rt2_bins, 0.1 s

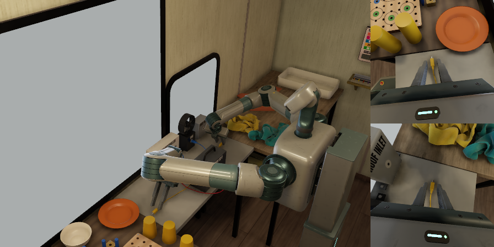R 612 -359 36, 7 -52 -85, -99 -14 0, 32. L 579 284 36, -1 52 -86, 100 2 0, 32. Base. Camera -282 1315 1336, 48 -70 -53, -81 -58 3

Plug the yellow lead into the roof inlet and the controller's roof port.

0 128 128 125 128 128 128 192 128 129 125 128 128 128 192 128 128 128
